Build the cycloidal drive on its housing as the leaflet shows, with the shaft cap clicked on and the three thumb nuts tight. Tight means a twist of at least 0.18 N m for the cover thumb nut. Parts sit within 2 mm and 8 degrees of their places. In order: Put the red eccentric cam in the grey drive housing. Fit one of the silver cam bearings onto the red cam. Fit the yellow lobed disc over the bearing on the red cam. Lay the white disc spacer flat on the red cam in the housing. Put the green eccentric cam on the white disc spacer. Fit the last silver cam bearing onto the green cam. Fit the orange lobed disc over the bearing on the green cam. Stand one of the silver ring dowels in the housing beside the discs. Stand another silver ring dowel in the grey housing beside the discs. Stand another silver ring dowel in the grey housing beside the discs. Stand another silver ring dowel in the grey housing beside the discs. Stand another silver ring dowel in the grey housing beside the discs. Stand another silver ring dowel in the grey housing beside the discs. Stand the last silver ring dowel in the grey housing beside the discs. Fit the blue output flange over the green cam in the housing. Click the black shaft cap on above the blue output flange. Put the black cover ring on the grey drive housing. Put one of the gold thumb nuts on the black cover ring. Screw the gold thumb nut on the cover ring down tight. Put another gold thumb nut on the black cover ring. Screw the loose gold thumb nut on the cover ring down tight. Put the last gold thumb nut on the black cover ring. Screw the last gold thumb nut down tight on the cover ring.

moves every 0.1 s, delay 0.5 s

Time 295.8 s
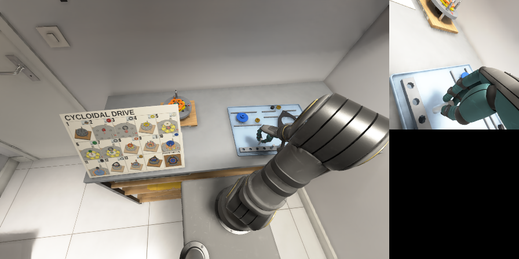C557 R574650335500600501448499585004t513530604i520546605m505547605e550547278 E494557

R431490526501487501500
R433490532501487501500
R436489538501487502500
R440490543501488502500
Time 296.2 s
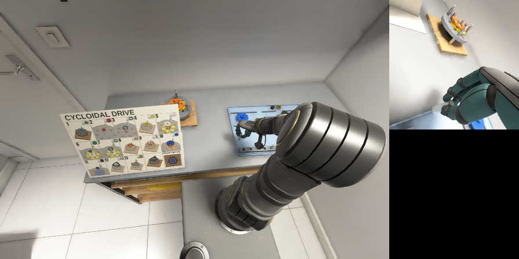C557 R551647339500600502436499577004t513530604i520546605m505548605e542545272 E494557

R442490547501487502500
R443490549502488501500
R445490548502488501500
R448491545502489501500
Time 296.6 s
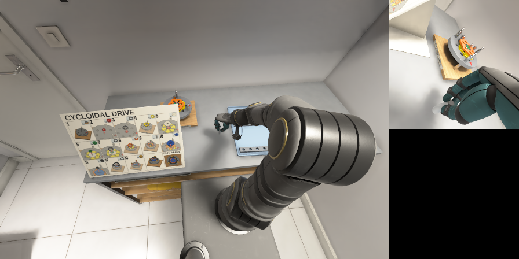C557 R528644346500600503426498567004t513531604i520546605m505548605e539545273 E494557

R455492540501490501500t500510497m500494497
R462493534501491501500
R471494527501493501500
R479496520
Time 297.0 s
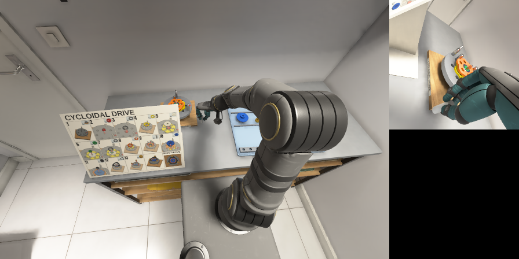C557 R509641360498600503417497556004t513531604i520546605m505548605e540548285 E494557

R487497513501497501500
hold
hold
hold
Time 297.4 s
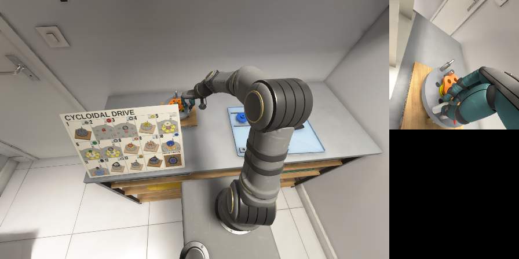C557 R493638373497600503411496545004t513530604i520546605m506548605e537553297 E494557

hold
hold
hold
hold
